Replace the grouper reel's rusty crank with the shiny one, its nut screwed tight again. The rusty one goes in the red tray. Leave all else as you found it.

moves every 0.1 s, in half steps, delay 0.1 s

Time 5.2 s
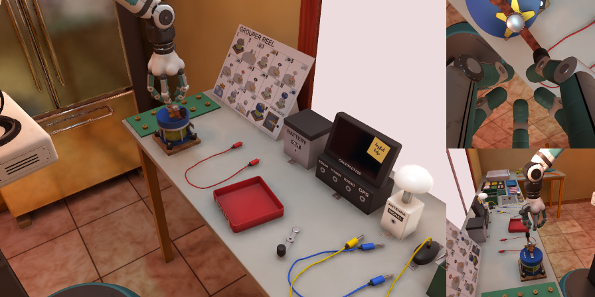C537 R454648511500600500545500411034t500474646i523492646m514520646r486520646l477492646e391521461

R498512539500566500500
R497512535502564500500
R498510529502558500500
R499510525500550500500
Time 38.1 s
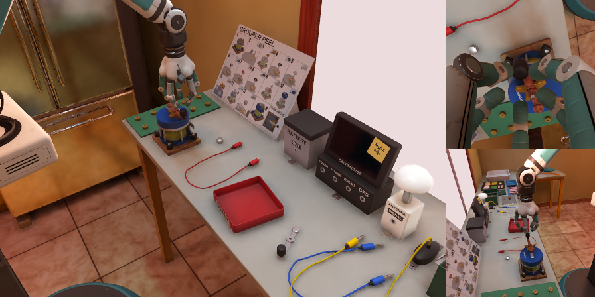C537 R461651512500600500425500566036t500474647i525492646m515521647r485521646l475492646e397525464

hold
R500506498
R500518498
R499534496
R499546496
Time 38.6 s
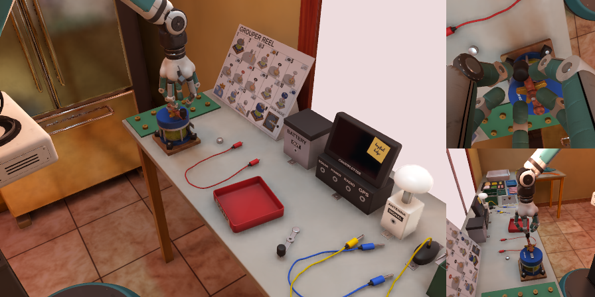C537 R461653512500600500424500566036t500474647i525492646m515521647r485521646l475492646e398525465

R502542498t500504500i497501500m498497500r502498500l503501500
R500526498t500505500i495501500m497496500r503497500l504502500
R499510496t500505500m497496500l505502500
R497502497t500505500i495501500m497496500r502496500l505502500
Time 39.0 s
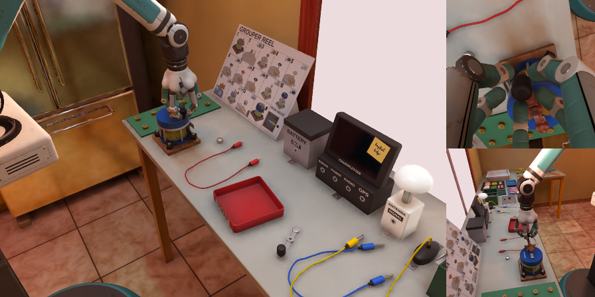C537 R461662512500600500424500566032t500477647i523493647m514519647r486520646l477492647e402529467

R500500498t500505500i495501500m497496500r502496500l505501500
Rt500505500i495502500m497496500r502496500l505501500
Rt500505500i495502500m497495500r503496500l505501500
Rt500500499i495502500m498497500l505502500
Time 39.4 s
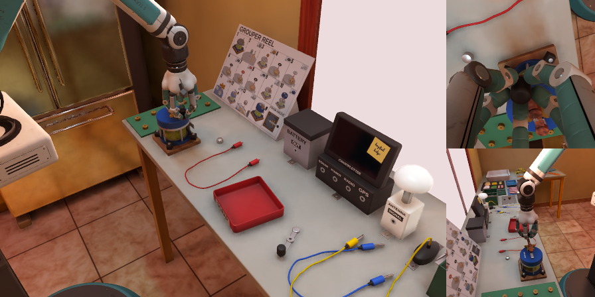C537 R461662512500600500424500566021t500482647i518494647m511515647r488516646l482494647e402529467

Rt500500499i499500499m500499499r503496500l501500499
R499498496503500503500t500510495i487504493m492488492r507491494l513504493
R499498496509500506500t500523486i471510477m481474477r517477479l529510477
R501496494516500509500t500531479i461513465m475466465r523469466l539513465
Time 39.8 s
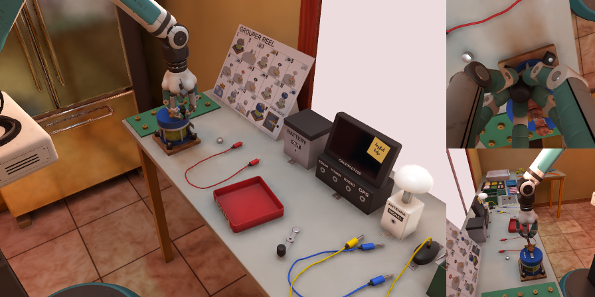C537 R461662512499600501424499565018t500483646i516495647m510514647r490513647l484494647e402529467

R501494494521500514500t500525483i467511473m479471473r520474474l533511473
R503492493524500515500t500525483i466510472m479469470r521472472l534511472
R503490495523500513500t500527480i463511468m477466465r523469466l537512467
R501486496517500511500t500529478i461511463m475463459r525466460l540512461
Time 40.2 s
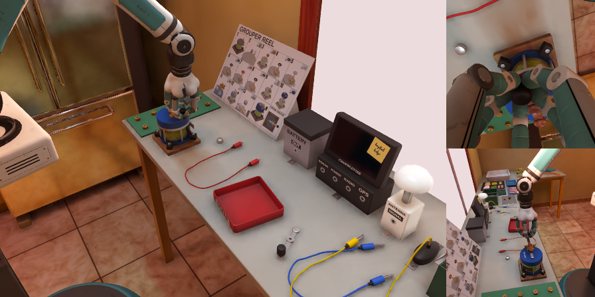C537 R461662511490598515425483564015t500486645i514496646m509514647r490513646l486496646e405529463

R499484496509500506500t500530476i459512460m475462456r526465457l542513459
R500484498507500503500
R498484498t500530477i460512461
R498484498
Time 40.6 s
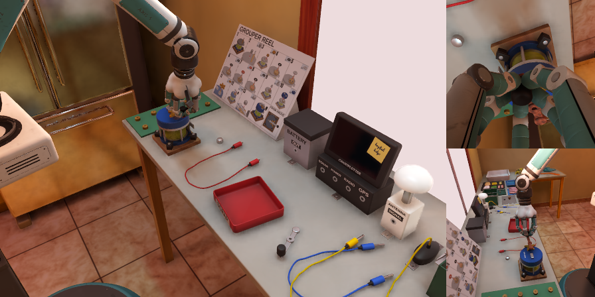C537 R462660511486596522426475563015t500487645i514496645m509514647r490513646l486496646e406529461

R498488498500500502500
R500492498
hold
hold
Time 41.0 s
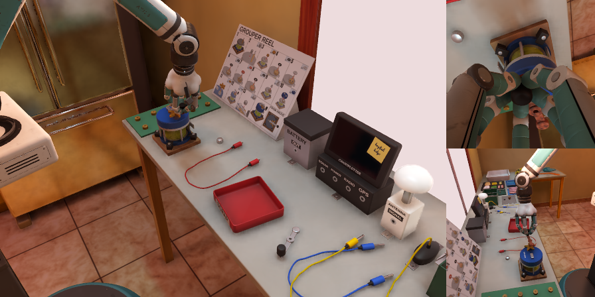C537 R461658512485596523427474563015t500487645i514496645m509514647r491513646l486496646e405528461

R499496496
R499488496
R501482496
R508484482498504498500
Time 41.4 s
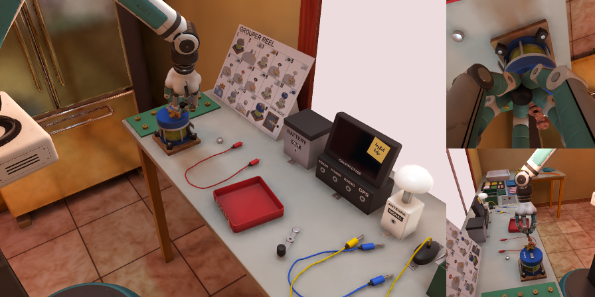C537 R462656511485596523427474563015t500487645i514496645m509514647r491513646l486496646e405528460

R519492465496508499500
R533504444494516499500
R543514425492524500500
R548518416492530500500
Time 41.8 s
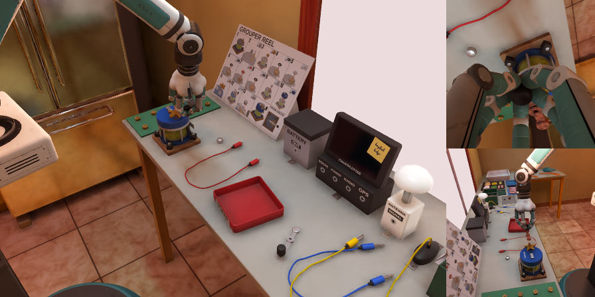C537 R467656502488597520433477570015t500487645i514496645m509514647r491513646l486496646e405527457

R549520414489532498500
R549524414489534498500t500529478i460513461m474462455r526464456l541512459
R549526416489534498500
R549524416491534498500
